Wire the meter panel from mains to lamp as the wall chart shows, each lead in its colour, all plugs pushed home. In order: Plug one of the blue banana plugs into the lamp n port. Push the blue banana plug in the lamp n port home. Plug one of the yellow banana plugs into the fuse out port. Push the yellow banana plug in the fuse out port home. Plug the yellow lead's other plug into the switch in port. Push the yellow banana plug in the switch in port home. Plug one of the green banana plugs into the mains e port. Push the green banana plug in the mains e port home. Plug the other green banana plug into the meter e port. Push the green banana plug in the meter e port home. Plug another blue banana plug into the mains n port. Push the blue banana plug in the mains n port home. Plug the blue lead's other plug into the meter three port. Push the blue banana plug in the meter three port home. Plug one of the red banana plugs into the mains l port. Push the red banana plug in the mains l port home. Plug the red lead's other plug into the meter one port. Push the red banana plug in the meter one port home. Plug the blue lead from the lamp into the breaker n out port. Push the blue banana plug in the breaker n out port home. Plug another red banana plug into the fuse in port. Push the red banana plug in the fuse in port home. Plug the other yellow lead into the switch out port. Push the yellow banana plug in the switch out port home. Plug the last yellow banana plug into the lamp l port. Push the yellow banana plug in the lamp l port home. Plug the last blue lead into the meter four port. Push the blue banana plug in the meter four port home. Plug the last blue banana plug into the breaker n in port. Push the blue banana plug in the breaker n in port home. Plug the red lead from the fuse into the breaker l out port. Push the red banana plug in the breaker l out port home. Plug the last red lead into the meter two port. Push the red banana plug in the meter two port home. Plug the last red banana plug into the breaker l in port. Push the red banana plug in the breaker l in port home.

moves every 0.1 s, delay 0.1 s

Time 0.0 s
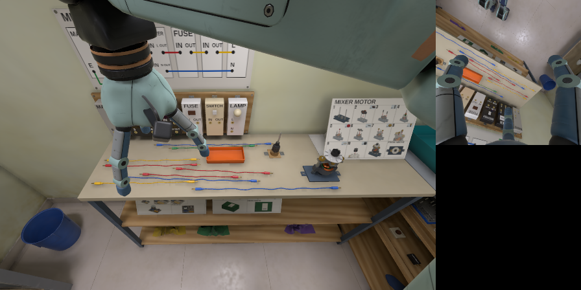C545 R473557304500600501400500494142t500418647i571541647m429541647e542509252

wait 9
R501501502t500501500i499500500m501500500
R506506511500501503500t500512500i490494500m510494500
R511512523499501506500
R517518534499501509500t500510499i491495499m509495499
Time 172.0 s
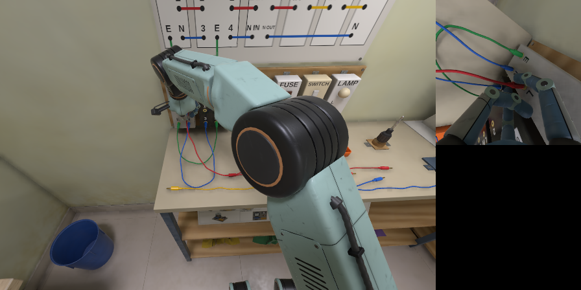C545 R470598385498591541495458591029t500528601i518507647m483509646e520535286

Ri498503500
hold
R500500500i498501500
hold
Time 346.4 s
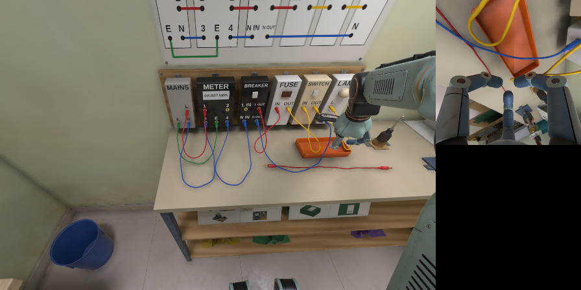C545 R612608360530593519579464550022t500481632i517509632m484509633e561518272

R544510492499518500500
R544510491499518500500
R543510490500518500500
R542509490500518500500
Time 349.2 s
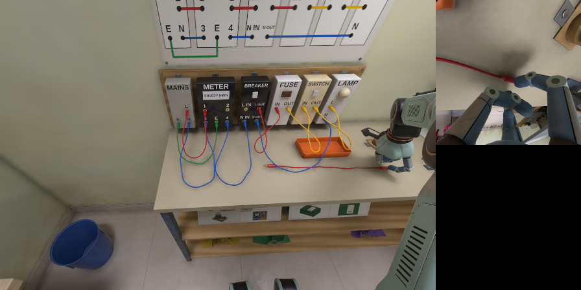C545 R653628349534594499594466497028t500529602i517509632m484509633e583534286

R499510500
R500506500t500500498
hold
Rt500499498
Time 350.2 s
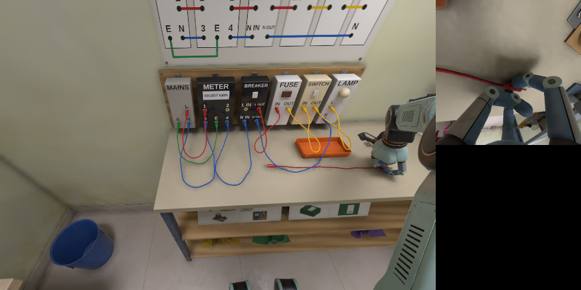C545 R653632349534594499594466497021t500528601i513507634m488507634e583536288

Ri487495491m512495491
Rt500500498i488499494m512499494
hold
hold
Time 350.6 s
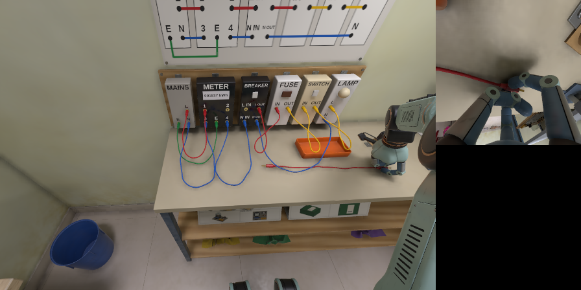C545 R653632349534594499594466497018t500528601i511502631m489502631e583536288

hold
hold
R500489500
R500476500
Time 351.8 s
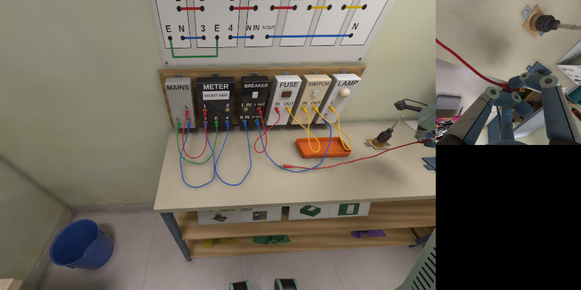C545 R658591345533594505593467515018t500528600i511502632m489502632e580526277

R510448492500490501500
R510447492500490501500
R507447492500490501500
R501452492499489501500
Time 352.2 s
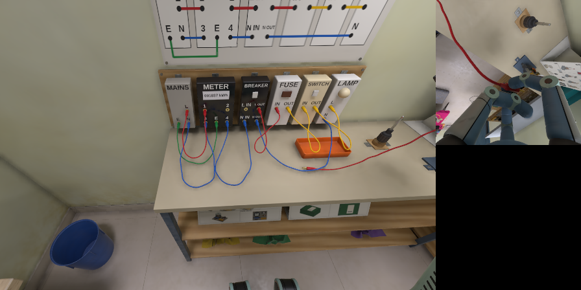C545 R662564341530595511589468531018t500528600i511503632m489502632e584525274

R483469491499487500500
R463489490500486500500
R451505490500487501500
R450517492499489501500
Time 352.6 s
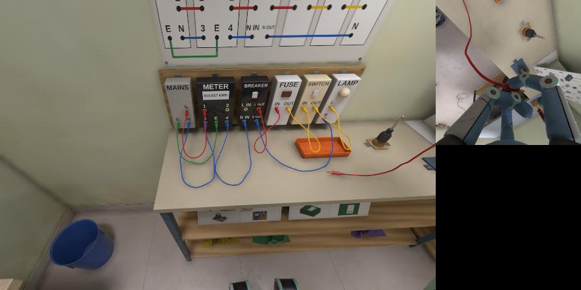C545 R652556338528595516582468547018t500528600i511503632m489502632e578520269

R452522494499490501500
R451522494500490501500
R450522493500490501500
R450522493499490501500
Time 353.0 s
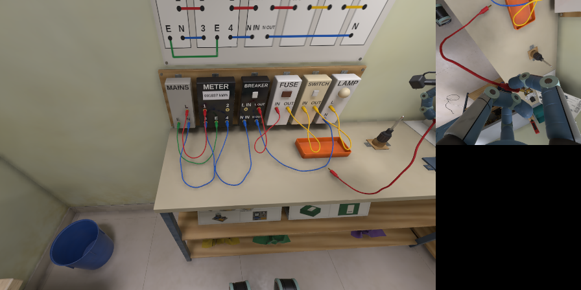C545 R627567335524595520573468561018t500528600i511503632m489502632e558510254

R452521494499490501500
R452522494500490501500
R451522493500490502500
R451521493499490502500
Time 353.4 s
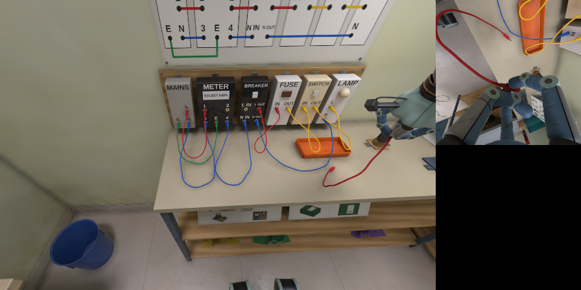C545 R605577332520595523562469572018t500528600i511503632m489502632e549507243

R452521494499490501500
R451522494499490501500
R451522494500490501500
R452522494500490501500
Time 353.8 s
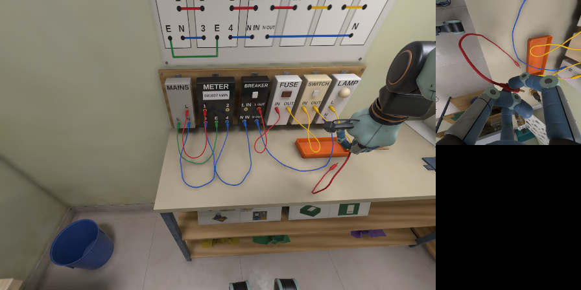C545 R583587329517595525551470581018t500528600i511503632m489502632e547506234

R452522494499490501500
R451521496499490502500
R451519502499490502500
R451516510500489501500
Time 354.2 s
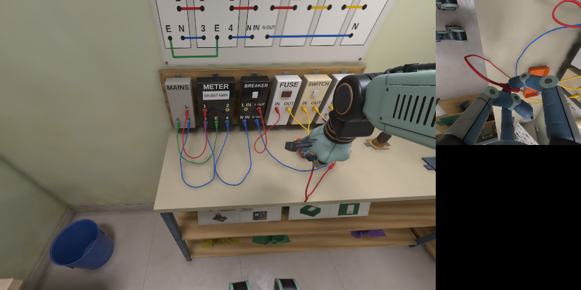C545 R564595328513596526540471587018t500528600i511503632m489502632e549506230

R453512522500489501500
R457507531499489501500
R461504537499489501500
R463501540500490502500
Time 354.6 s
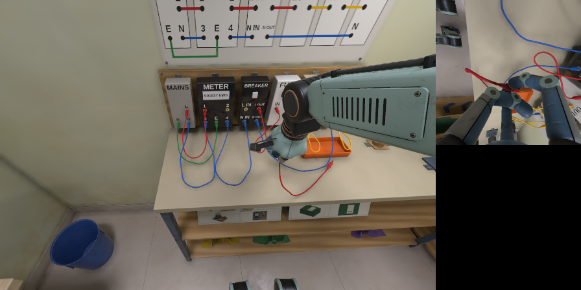C545 R544600338509596526525472593018t500528600i511503632m489502632e552507240

R464500541500490501500
R464501542500490501500
R464501543500490501500
R465501542500490501500
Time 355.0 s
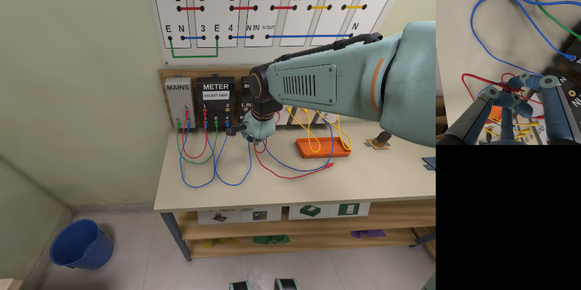C545 R528600356504596526510473596018t500528600i511503632m489502632e548511258

R465501542500490501500
R467501542500491501500
R475500541501493501500
R485500537501496500500
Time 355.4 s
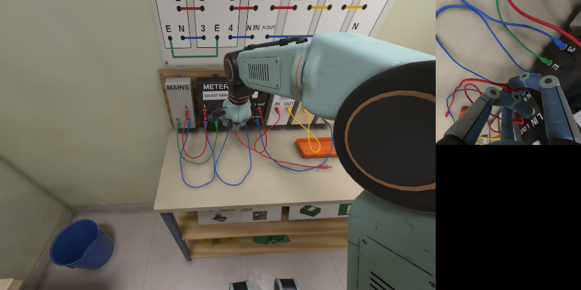C545 R512600376499597526496474597018t500528600i511503632m489502632e540523279

R493500528
R497501519
R500500510501500501500
hold
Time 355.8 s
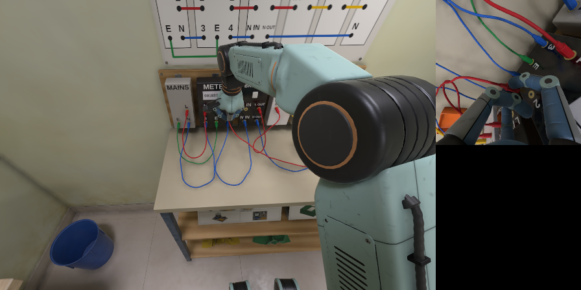C545 R510601385499597526495474596018t500528600i511503632m489502632e537529287

hold
hold
hold
hold
hold
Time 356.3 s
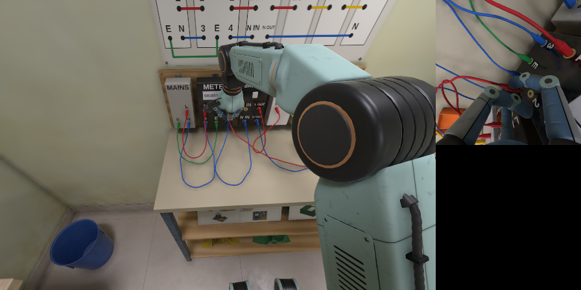C545 R510601385499596526495474596018t500528600i511503632m489502632e537529287

R500498503500499500500
R500497507
R500499507
R500501505
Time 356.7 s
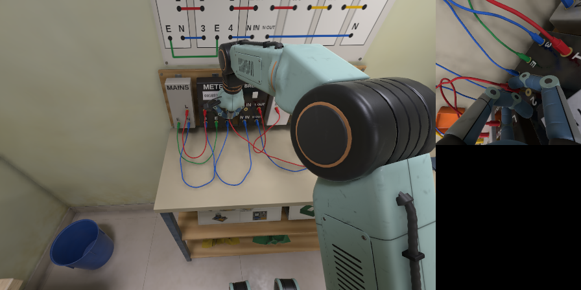C545 R510600387498596526494474596018t500528600i511503632m489502632e537530288

R500500503
R499499503
R499500504
R500501504
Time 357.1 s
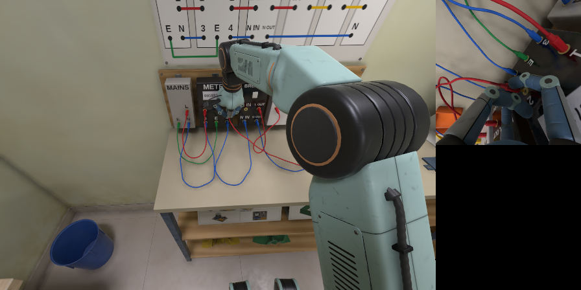C545 R510600389498596526494474596018t500528600i511503632m489502632e536532289

R500500505505500500500
R500500506510500500500
R499500507510500501500
R499500509508500501500
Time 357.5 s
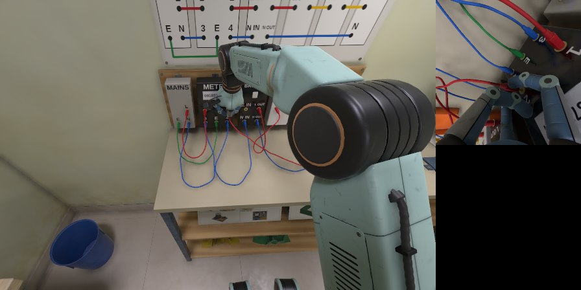C545 R510600391498594533494467594017t500528600i511501631m489501631e537530288

R500500505505500500500
R500499499
hold
hold
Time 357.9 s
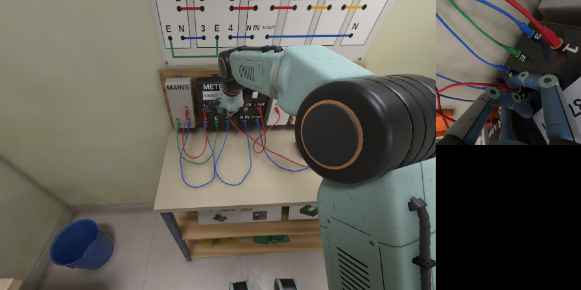C545 R510600392498591540494460591017t500528600i511501631m489501631e537528285

hold
hold
hold
hold
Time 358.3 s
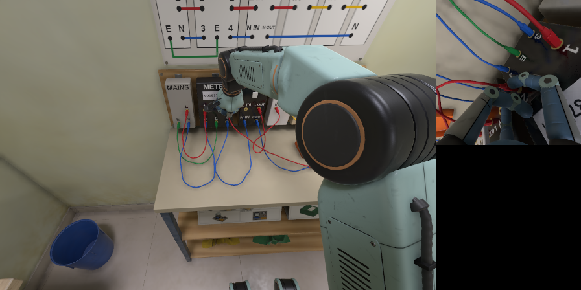C545 R510600392498592540494460591017t500528600i511501631m489501631e537528285

hold
hold
hold
hold
